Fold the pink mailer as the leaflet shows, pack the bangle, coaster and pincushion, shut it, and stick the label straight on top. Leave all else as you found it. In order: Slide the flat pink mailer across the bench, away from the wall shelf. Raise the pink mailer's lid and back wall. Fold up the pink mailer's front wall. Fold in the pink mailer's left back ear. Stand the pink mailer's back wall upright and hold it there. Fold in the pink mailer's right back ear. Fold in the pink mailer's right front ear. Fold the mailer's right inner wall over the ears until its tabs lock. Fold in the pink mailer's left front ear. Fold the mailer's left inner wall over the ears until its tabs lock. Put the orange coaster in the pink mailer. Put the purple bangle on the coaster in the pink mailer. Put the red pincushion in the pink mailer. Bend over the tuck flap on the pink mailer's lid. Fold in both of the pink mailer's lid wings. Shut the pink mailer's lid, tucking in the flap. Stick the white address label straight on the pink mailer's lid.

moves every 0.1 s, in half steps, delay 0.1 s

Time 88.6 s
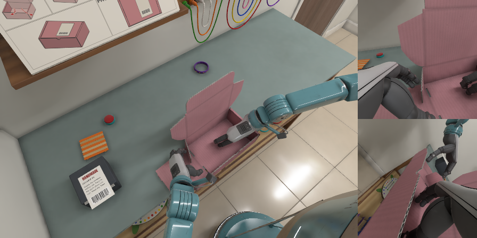C559 R547684338484595525411498454072t515503624i521589626m504591625e642618350 L511674312545580539567499425072t515497625i521409626m504410625e494641202

L563504531505482507500
L552506549508482511500
Ri502508499 L537508561510482513500e570538553
Rt500499500i501505500 L523510561510484513500
Rt500504500i500499500m500498500 L508508555505486509500i501500500
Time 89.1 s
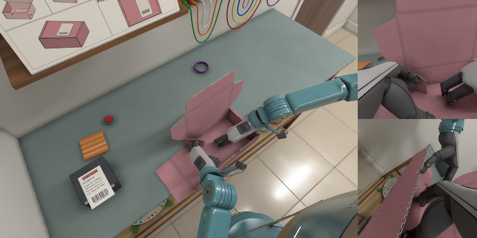C559 R547684338485596525411498454072t515503625i521591626m504591625e642618350 L524676323531580551577510437072t515497625i521409626m504410625e512653210

Rt500509500i500494500m500496500 L497504525501496504500
Rt501514500i500490500m500495500 L491496477497506494500
L477494441494514489500
Rt502509500i500492501m500499500 L463492428490520487500
Rt502503500i500495501m500502500 L455488438491520493500e417454443
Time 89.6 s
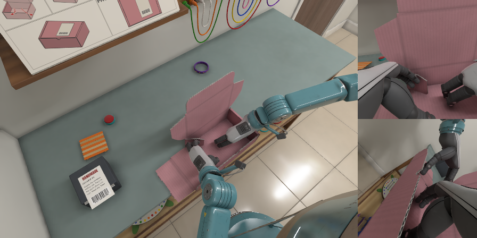C559 R546684338485596525412498453063t513510625i521590625m504586625e642618350 L522675319534580549576507435072t515497625i522410626m504410625e513654211

Rt502499500i500497500 L455480452494516501500e429454456
Rt502498500m500503500 L463472465498510516500e455466468
Rt502497500i501498500 L474462475501504532500
Rt502496500i501499500 L481456481505502546500
Rt502496500m500501500 L483450480506502554500
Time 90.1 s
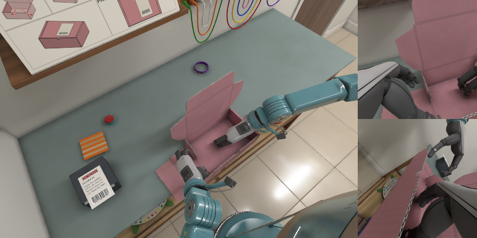C559 R546684338485596525412498453064t513510625i520590625m504589625e642618350 L513668308527586543568515428072t515497625i522410626m504410625e499645200

Rt502495500i501500500 L485456480505502550500
Rm500501500 L491466481503502538500
L503480477503502524500
L518492469502500514500
Rt502495500 L522500471
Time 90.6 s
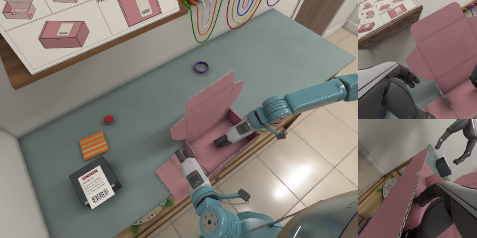C559 R546684338485596525412498453066t513509625i520590625m504590625e642618350 L510659302497588547557540428072t515497625i522410626m504410625e499644196

L512502484
hold
hold
hold
L510506488500502500500
L519510477e503494477
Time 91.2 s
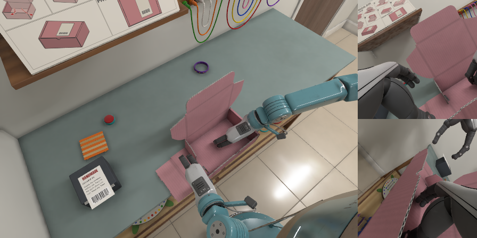C559 R546684338485596525412498453069t513506624i520590625m504590625e642618350 L512659299496588547557541428072t515497625i522410626m504410625e501644193

L517522477
L506534489
L498546500498500498500
L491550509
L483538523
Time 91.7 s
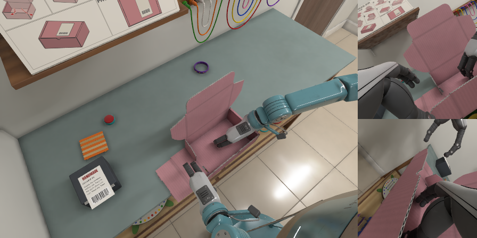C559 R546684338485596525412498453070t513505624i520591625m504590625e642618350 L515666295496588547556541428072t515497625i522410626m504410625e503644188

L477522534
L473506548
L474500558
L490496568e495514565
L509498574t501499500e508518572
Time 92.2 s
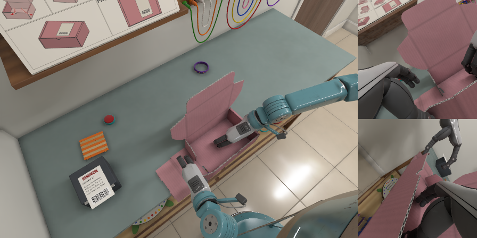C559 R546684338485595525412498453070t513505624i520591625m504590625e642618350 L510671305496588546556540428074t514498625i522410626m504410625e502646195

L532500570e525524573
L549500562t502498500
L559500542
L562500523
L559502506t502499500
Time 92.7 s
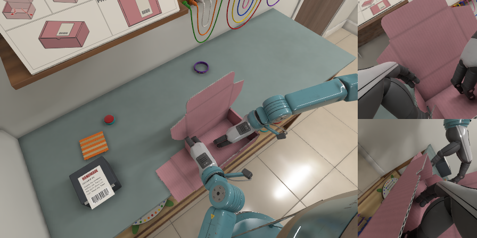C559 R546684338485596525412498453070t513505624i520590625m504590625e642618350 L518671320496588547556540428072t514497624i522410626m504410625e509652212

L546502495
L503502495
L460502500t502502500
L432500492e450480477
L430500476t501503500e446474463
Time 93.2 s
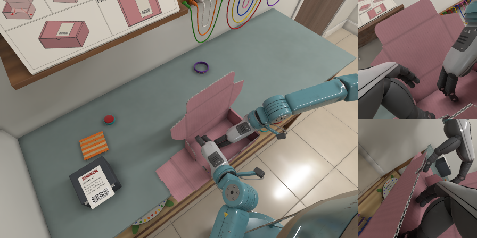C559 R546684338485596525412498453070t513505624i520591625m504590625e642618350 L524671321496588547556540428071t516495624i522410626m504410625e513653213

L441500456499502506500t499502500e454474448
L457504440494504513500e463474439
L477506423488508526500t498500500e473474435
L493508412481510539500e480474432
L502512403478512546500e486472431
